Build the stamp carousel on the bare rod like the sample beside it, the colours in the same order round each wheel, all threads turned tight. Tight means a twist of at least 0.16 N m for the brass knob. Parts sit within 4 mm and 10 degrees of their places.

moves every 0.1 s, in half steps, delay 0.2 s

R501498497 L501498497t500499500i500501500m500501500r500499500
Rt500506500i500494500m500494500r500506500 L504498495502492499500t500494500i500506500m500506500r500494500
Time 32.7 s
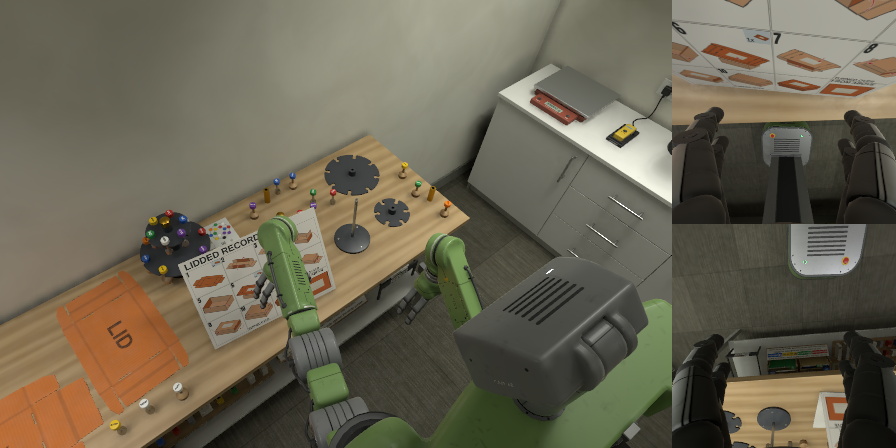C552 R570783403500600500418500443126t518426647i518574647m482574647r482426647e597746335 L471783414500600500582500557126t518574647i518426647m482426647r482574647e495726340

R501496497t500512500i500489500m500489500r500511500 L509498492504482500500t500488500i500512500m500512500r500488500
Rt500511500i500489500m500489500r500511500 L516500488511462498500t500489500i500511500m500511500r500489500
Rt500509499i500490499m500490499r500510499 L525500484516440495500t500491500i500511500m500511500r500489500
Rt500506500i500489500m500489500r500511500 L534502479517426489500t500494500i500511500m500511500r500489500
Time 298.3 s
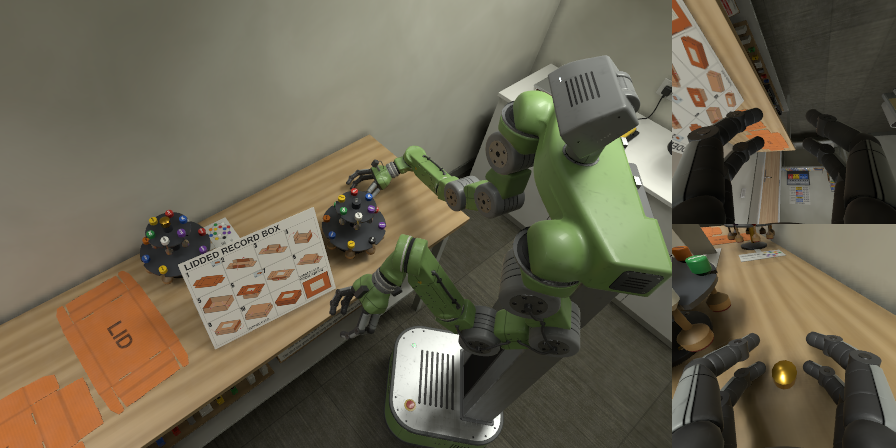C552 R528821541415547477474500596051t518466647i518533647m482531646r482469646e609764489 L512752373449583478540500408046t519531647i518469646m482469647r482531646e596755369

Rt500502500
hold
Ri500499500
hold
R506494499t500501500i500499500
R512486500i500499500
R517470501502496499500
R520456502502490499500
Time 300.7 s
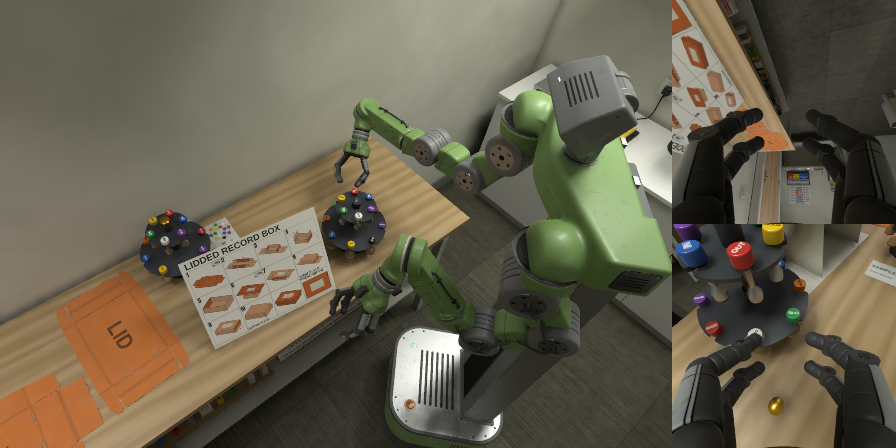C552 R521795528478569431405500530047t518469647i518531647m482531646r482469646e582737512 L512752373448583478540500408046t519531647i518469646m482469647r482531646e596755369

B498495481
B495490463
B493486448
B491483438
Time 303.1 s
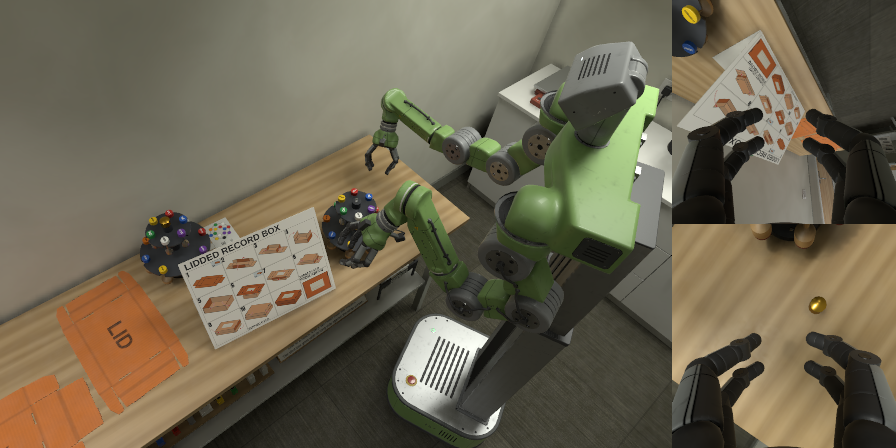C552 R546806554493595469403500523048t518468647i518532647m482531646r482468646e603744516 L515752423444583496508500400046t519531647i518469646m482469647r482531646e594755392

R438524466535474499500
R462514477523484500500
R484506489512492500500
hold
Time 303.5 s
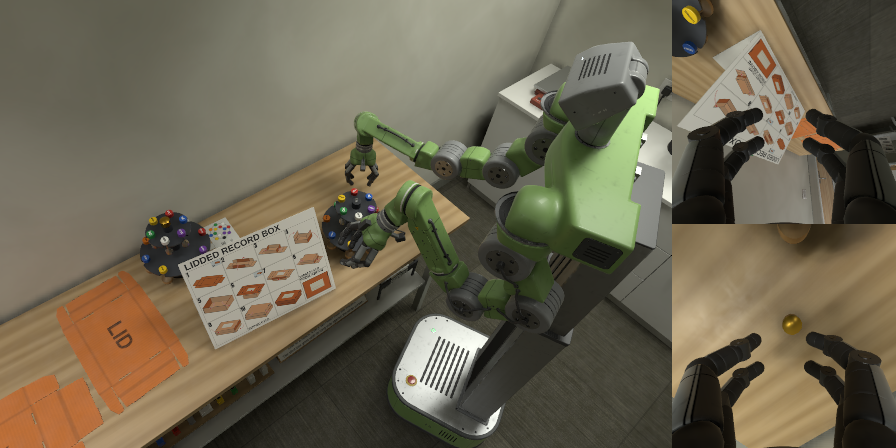C552 R531813546500600497400500501048t518468647i518532647m482531646r482468646e596747507 L515752423444583496508500400046t519531647i518469646m482469647r482531646e594755392

hold
hold
hold
hold
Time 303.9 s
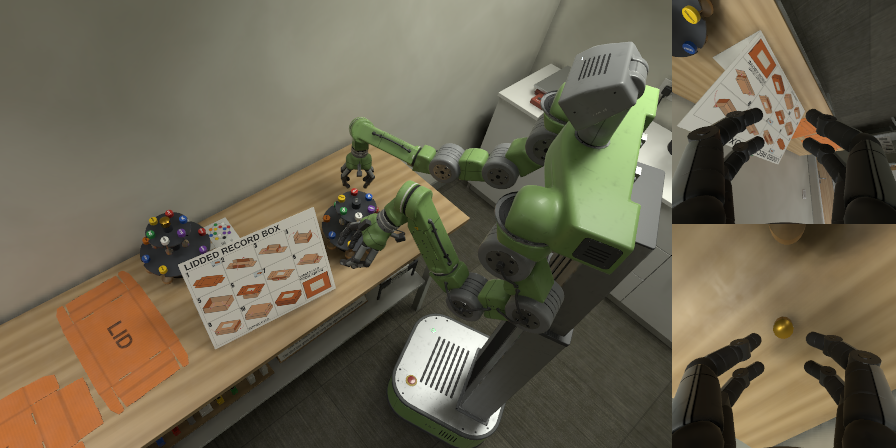C552 R530813546500600500400500499048t518468647i518532647m482531646r482468646e596748506 L516752423444583496508500400046t519531647i518469646m482469647r482531646e594755392

R502516499t500501500i500499500r500501500
R503532501501502502500t500508499i500488498m500488498r500512498
R504544502t500502500i500498500m500498500r500502500
R501544502t500506499i500492499m500493499r500508499
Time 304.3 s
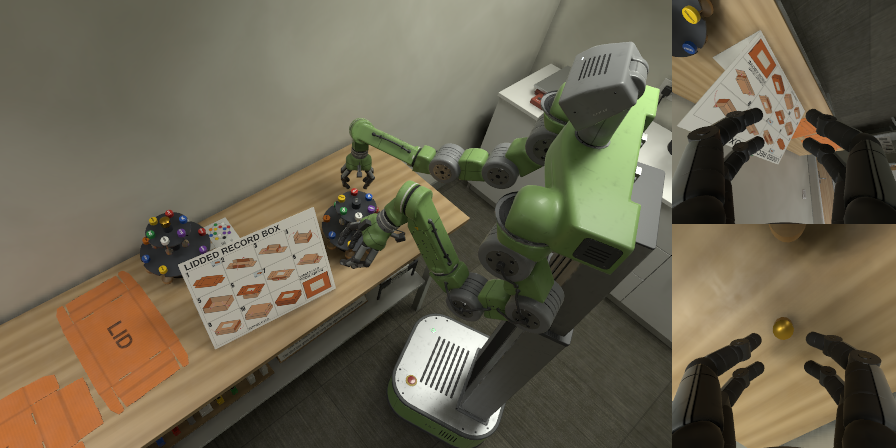C552 R530816546500600500400500499047t518469646i518531646m482531646r482469646e595748506 L516752423444583496508500400046t519531647i518469646m482469647r482531646e594755392

R502538499t500499501i500502501m500502501r500498501
R502524499m500502501
R503512498
hold
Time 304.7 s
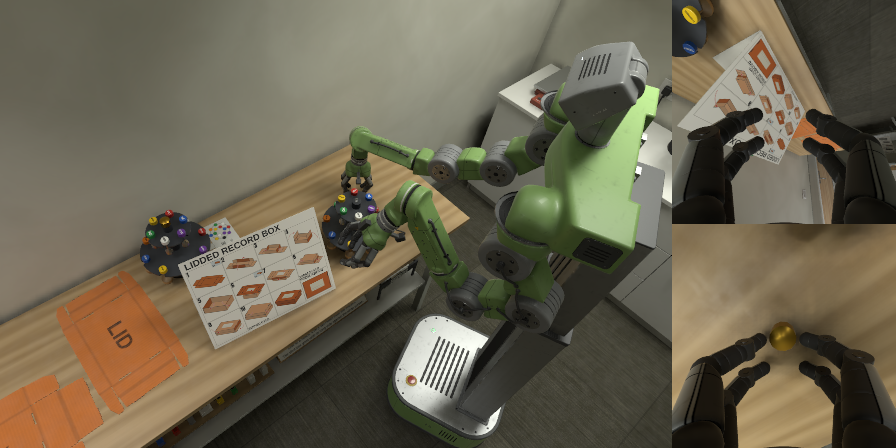C552 R530824546500600500400500500037t518473646i518526646m482526646r482474646e595749506 L516752423444583496508500400046t519531647i518469646m482469647r482531646e594755392

hold
R502498499t500504500i500497500m500497500r500503500
R502500499t500509500i500491500m500492500r500508500
Rt500513500i500488500m500488500r500512500
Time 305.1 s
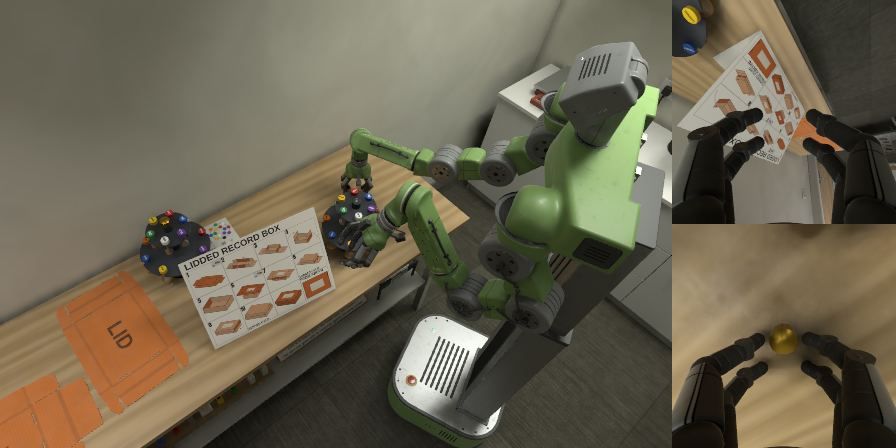C552 R530825546500600500400500500038t518473647i518527647m482527647r482473647e595749506 L516752423444583496508500400046t519531647i518469646m482469647r482531646e594755392

R502498499t500512500i500488500m500488500r500512500
Rt500506497i500492497m500493497r500507497
R502498499t500517491i500474488m500480490r500519490
R502488499500498500500t500527484i500460476m500469480r500531480
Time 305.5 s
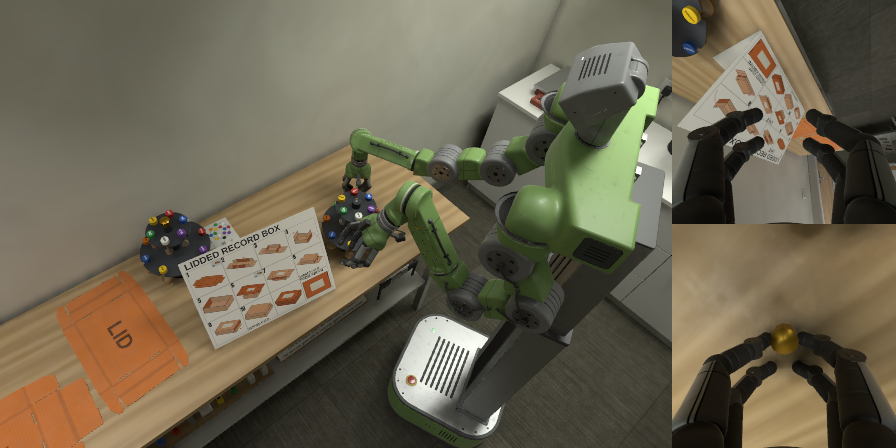C552 R530825546500600500400500500025t518481648i518522648m482515647r482485647e595749506 L516752423444583496508500400046t519531647i518469646m482469647r482531646e594755392

R501470497500494500500t500530483i500458474m500471481r500529481
R501446487500478500500t500532483i500456473m500474483r500526483
R500424477500456500500t500531484m500474484r500526484
R499406465500430500500e504498483
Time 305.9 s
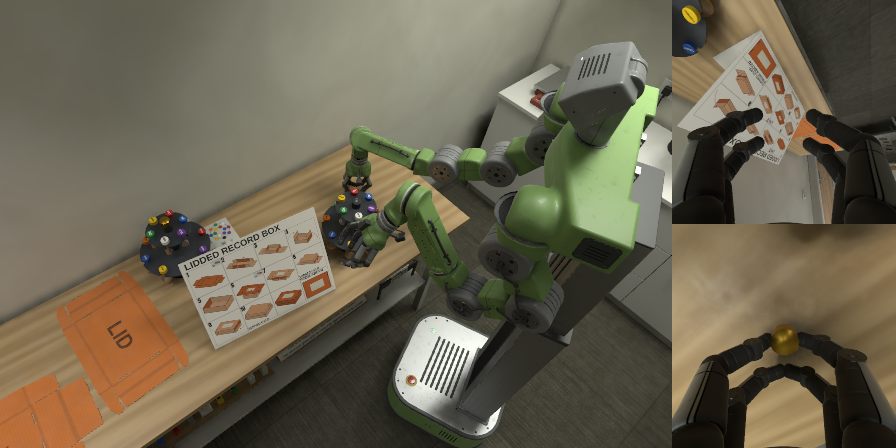C552 R530822546500600500400500496022t519483646i518520646m482505640r482495640e595749506 L515752423444583496508500400046t519531647i518469646m482469647r482531646e594755392

R498398456500410500500e500496481
R498394452499400498500e493490485
R497394450499398498500e489478486 Le498502501
R498396452499398498500
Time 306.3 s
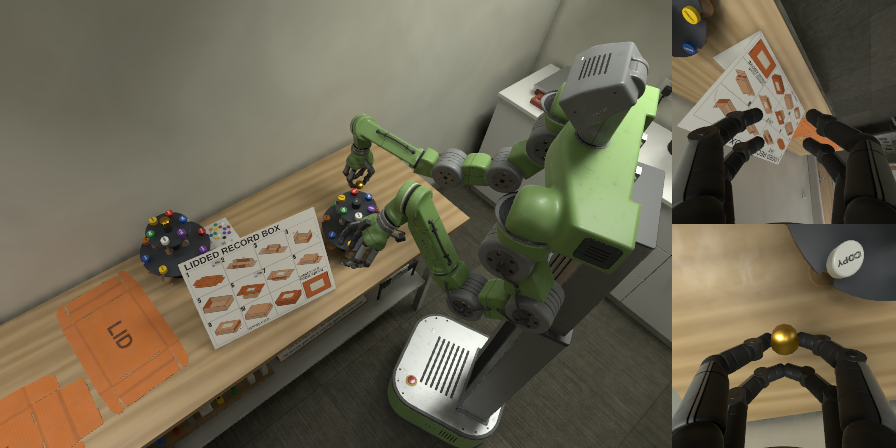C552 R529802539499600501416499446021t519483646i518520646m482505641r482495641e597750502 L516752423444583496508500400046t519531647i518469646m482469647r482531646e594755392

R496396453499396498500
R498394452499396498500
R497394450499396498500
R497396450499396498500
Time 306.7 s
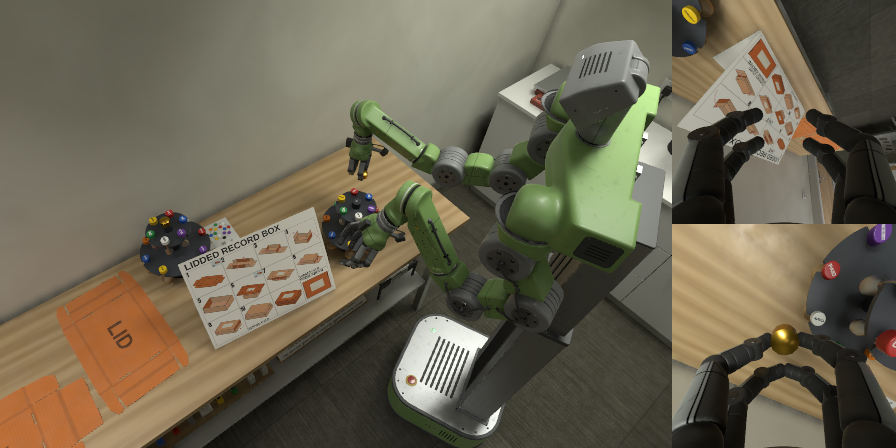C552 R528778527499600500484500401021t519483646i518520646m482505641r482495641e595742498 L515752423444583496508500400046t519531647i518469646m482469647r482531646e594755393

R498402447499396498500
R498426437499396498500
R499460427499398498500
R497500412500398500500
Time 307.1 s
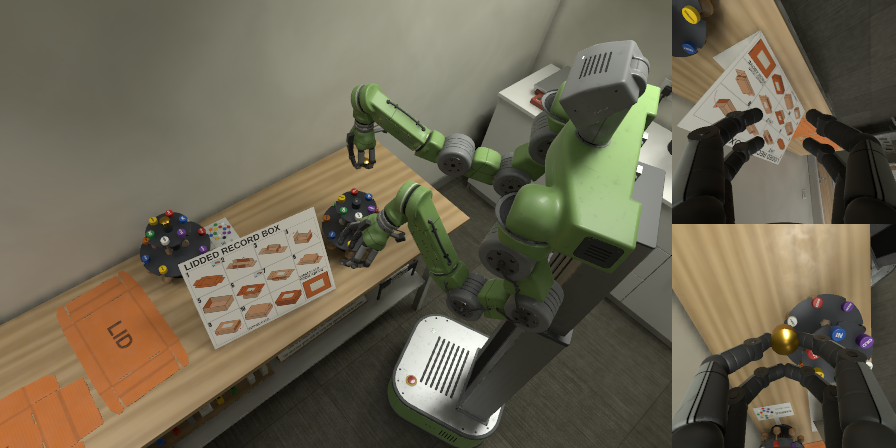C552 R527760518500600500548500412021t519483646i518520646m482505641r482495641e595728494 L516752423444583496508500400046t519531647i518469646m482469647r482531646e594755393

R494528404500400500500
R495540402500402500500
R496540408500408500500
R499530430500430500500
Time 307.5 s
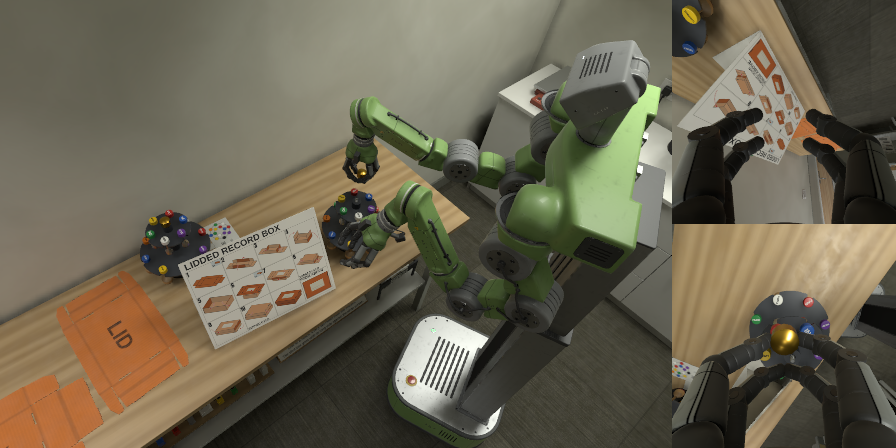C552 R526763497500600500597500476021t519483646i518520646m482505641r482495641e597728484 L516752423444583496508500400046t519531647i518469646m482469647r482531646e594755393

R500520455499454498500
R501508478498478501500
hold
hold
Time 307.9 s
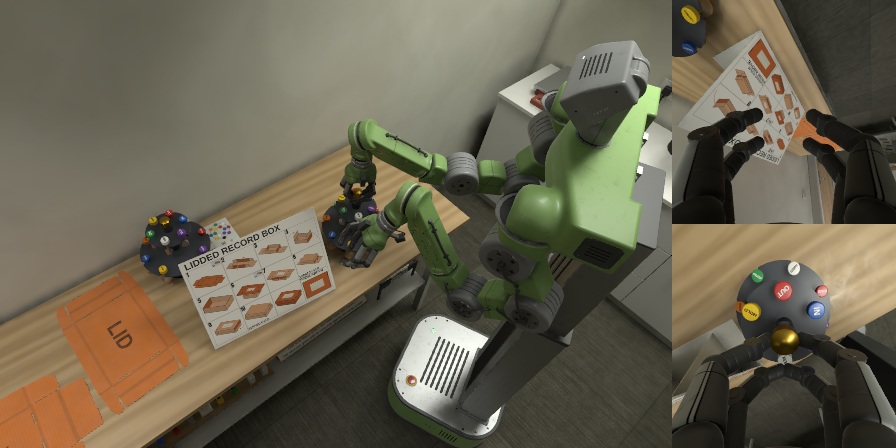C552 R525768486501600501599499512021t519483646i518520646m482505641r482495641e597732480 L515752422444583496508500400046t519531647i518469646m482469647r482531646e594755393

hold
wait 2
R503498501
R504498502
hold
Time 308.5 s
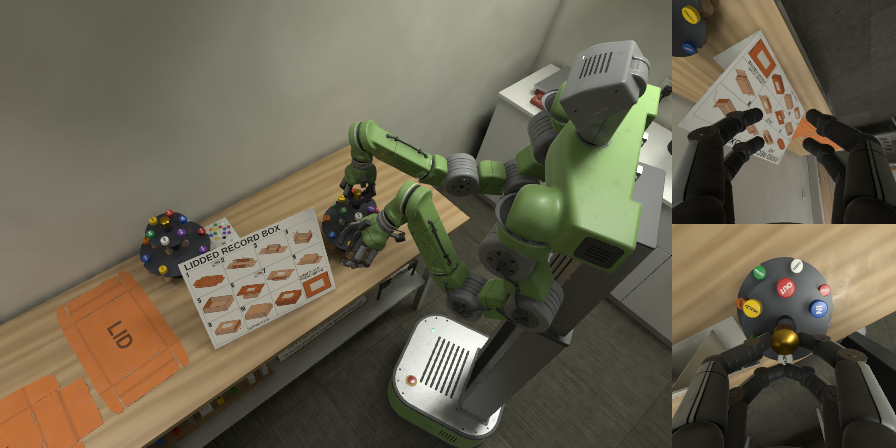C552 R525768486500600500599500513021t519483646i518520646m482505641r482495641e597733479 L515752423444583496508500400046t519531647i518469646m482469647r482531646e594755393

hold
hold
R502502499501500497500
R503506498t500530485i501455472
R503512498501500497500e497500499
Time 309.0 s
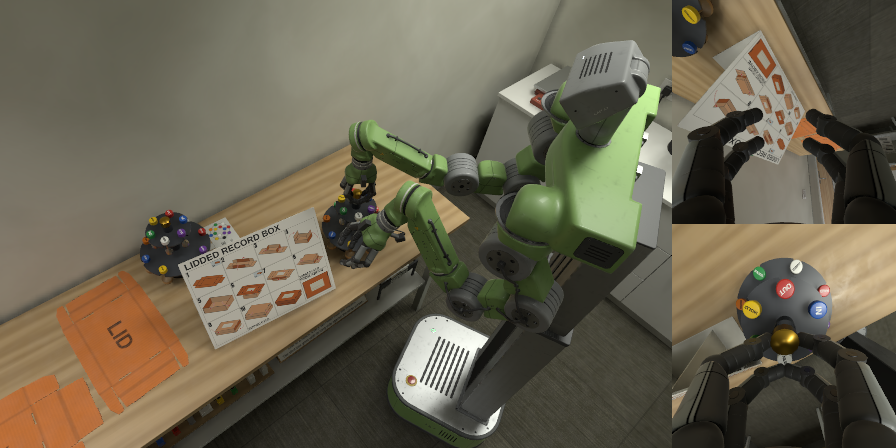C552 R525768486500600500599500513021t519483646i518520646m482505641r482495641e597733480 L516752423444583496508500400046t519531647i518469646m482469647r482531646e594755393

R503518498501500497500e497502499
R503516498e498504501
R503512501e498504501
hold
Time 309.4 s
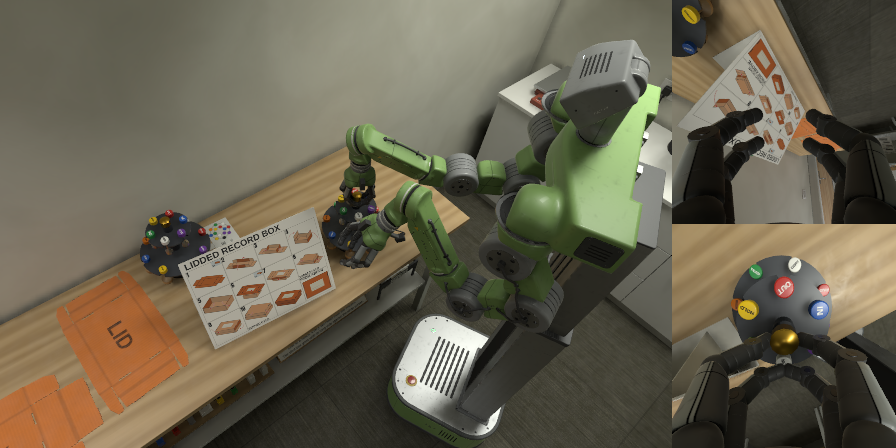C552 R525772486503600500599497513021t519482646i518520646m482505641r482495641e597733479 L515752423444583496508500400046t519531647i518469646m482469647r482531646e594755392

hold
hold
R496498500500548500500
R488498503500596500500
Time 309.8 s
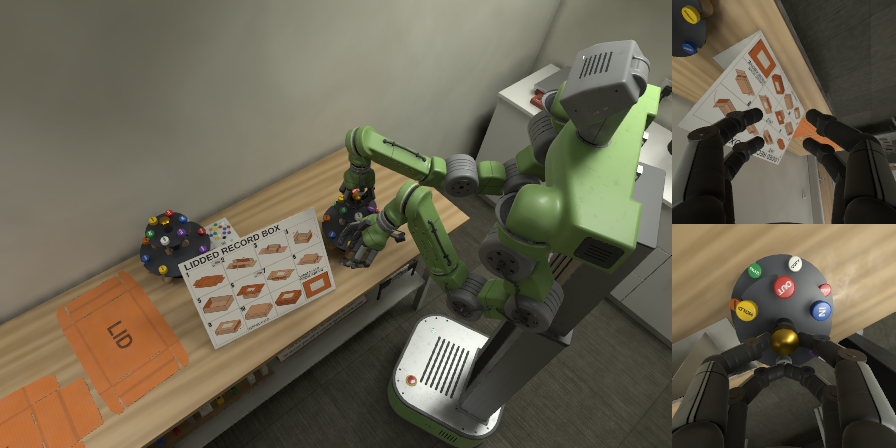C552 R525772486503600500599497513021t519482646i518520646m482505641r482495641e597734479 L515752423444583496508500400046t519531647i518469646m482469647r482531646e594755392

R485498507500618500500
R488498510501620502500
R491498515503618501500
R495498518502618499500
